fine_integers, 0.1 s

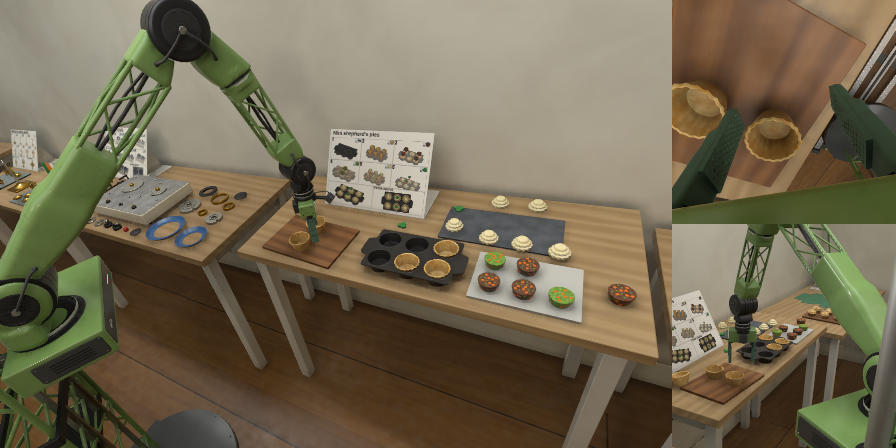R 798 30 89, 0 0 -100, -41 -91 0, 84. Base. Camera 463 -936 822, 32 75 -58, 84 -50 -18
79805,2977,8931,30685,-6662,47,8372,0,0,0

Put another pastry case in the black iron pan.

77641,6914,8814,30706,-6656,-26,8372,-3,10,2
